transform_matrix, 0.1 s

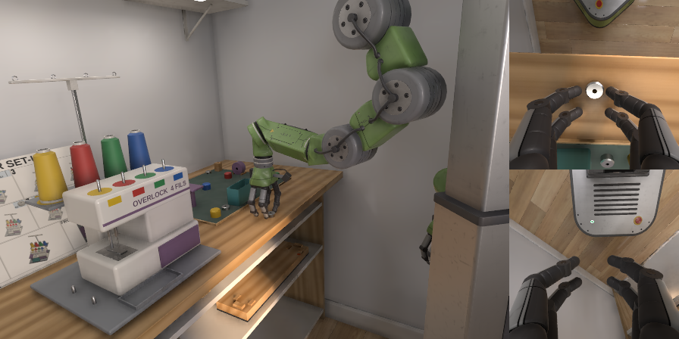R 229 -118 649, 0 0 -100, 0 100 0, 40, tips 18 -28 146, 18 28 147, -18 28 147, -18 -28 147. L 387 389 816, 2 2 -100, -77 64 0, 34, tips 18 24 147, 18 -26 147, -18 -26 146, -18 25 146. Base. Camera -594 520 1236, 96 -10 -27, -13 -99 -7
right matrix: -1.000 -0.001 0.001 0.229 -0.001 1.000 -0.001 -0.118 -0.001 -0.001 -1.000 0.649; gripper: 0.040; thumb: 0.018 -0.028 0.146; index: 0.018 0.028 0.147; middle: -0.018 0.028 0.147; ring: -0.018 -0.028 0.147
left matrix: -0.641 -0.767 0.021 0.387 -0.767 0.641 0.017 0.389 -0.026 -0.005 -1.000 0.816; gripper: 0.034; thumb: 0.018 0.024 0.147; index: 0.018 -0.026 0.147; middle: -0.018 -0.026 0.146; ring: -0.018 0.025 0.146
base: 0.000 0.000 0.000

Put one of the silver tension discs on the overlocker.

right matrix: -1.000 -0.001 0.000 0.229 -0.001 1.000 -0.002 -0.118 0.000 -0.002 -1.000 0.649
left matrix: -0.641 -0.768 0.019 0.385 -0.767 0.641 0.019 0.388 -0.027 -0.002 -1.000 0.813; gripper: 0.027; thumb: 0.018 0.020 0.146; index: 0.018 -0.020 0.145; middle: -0.018 -0.021 0.145; ring: -0.018 0.021 0.145
